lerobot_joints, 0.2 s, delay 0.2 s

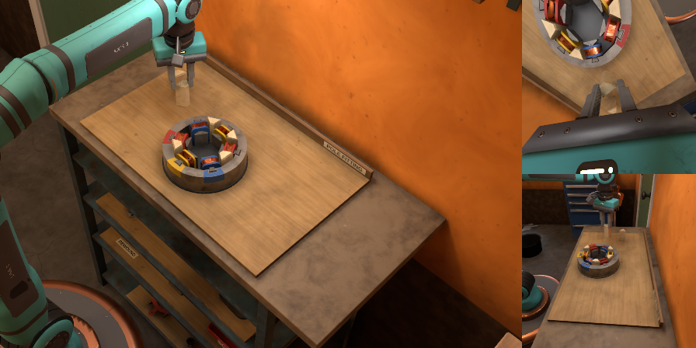R joints -26 -6 100 0 86 -53, 548 233 168, 0 0 -100, -98 21 0, 30. Camera 119 -855 1197, 34 56 -76, 88 -47 5
{"j1.pos": -25.6, "j2.pos": -5.6, "j3.pos": 99.6, "j4.pos": 0.1, "j5.pos": 85.7, "j6.pos": -52.6, "grip.pos": 27}

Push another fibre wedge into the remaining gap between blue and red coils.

{"j1.pos": -21.1, "j2.pos": -9.3, "j3.pos": 104.3, "j4.pos": -0.1, "j5.pos": 85.0, "j6.pos": -56.6, "grip.pos": 0}
